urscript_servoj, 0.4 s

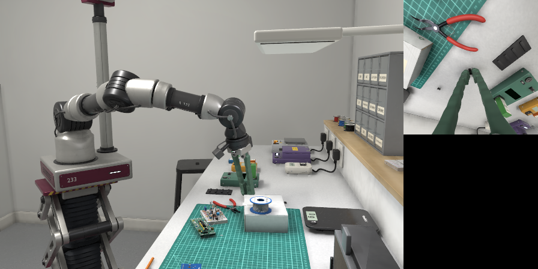R joints -4 71 56 54 -42 66 -55, 658 355 27, -5 26 -96, -99 -15 1, 6. Torso joints 170. Camera 1483 -358 390, -82 54 -17, 56 83 -2
servoj([-0.0714, 1.2427, 0.9841, 0.9437, -0.7273, 1.1603, -0.9520])
rq_move(240)
set_torso([0.170])

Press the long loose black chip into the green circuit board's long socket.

servoj([-0.0685, 1.2257, 0.9844, 0.9466, -0.7180, 1.1698, -0.9351])
rq_move(245)
